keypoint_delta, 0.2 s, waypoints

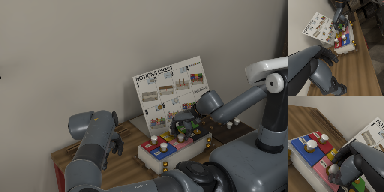R 152 818 1092, 0 100 1, -79 -1 61, 29, tips 17 24 123, 26 69 124, 6 70 124, -13 41 64. L -112 727 845, 0 100 1, -43 0 -90, 66, tips 17 -6 124, 27 -88 125, 6 -88 125, -13 -40 67. Base. Camera 936, 0 50 87, 100 0 0

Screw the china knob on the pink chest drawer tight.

R500501501503500496496500502t500501500i500500500m500499500r500500502 L500500500498500497502500505t500500500i501499500r500500500 B500500500
